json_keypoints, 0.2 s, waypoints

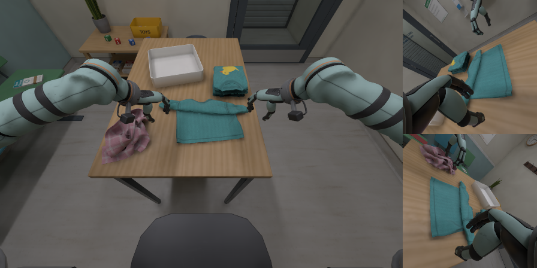R 484 -187 932, 0 0 -100, 71 70 0, 41, tips 13 13 104, 18 66 105, 3 66 105. L 474 139 933, 0 0 -100, -70 71 0, 42, tips 13 -12 104, 18 -66 106, 3 -67 106. Base. Head 0 48. Camera 156 0 1318, 54 0 -84, 0 -100 0
{"right": {"points": [483.4, -186.8, 1052.1, 462.0, -208.8, 932.1, 505.4, -165.7, 932.0], "thumb": [13.0, 12.5, 104.4], "index": [17.5, 66.3, 105.4], "middle": [3.5, 66.3, 105.1]}, "left": {"points": [474.4, 138.5, 1053.2, 452.6, 160.6, 933.3, 496.0, 116.9, 933.1], "thumb": [12.5, -12.2, 104.4], "index": [17.8, -66.2, 105.7], "middle": [3.2, -66.6, 105.5]}, "base": [0.0, 0.0, 0.000], "head": [0.001, 0.836]}

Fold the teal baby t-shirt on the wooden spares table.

{"right": {"points": [479.8, -180.2, 1040.1, 462.2, -205.5, 920.2, 497.8, -156.0, 920.0], "thumb": [13.1, 12.2, 104.4], "index": [17.5, 66.5, 105.5], "middle": [3.5, 66.4, 105.0]}, "left": {"points": [468.5, 127.5, 1041.3, 450.0, 152.2, 921.4, 486.4, 103.5, 921.2], "thumb": [12.7, -12.3, 104.4], "index": [17.8, -66.4, 105.7], "middle": [3.3, -66.2, 105.5]}, "base": [0.6, 0.8, 0.000]}
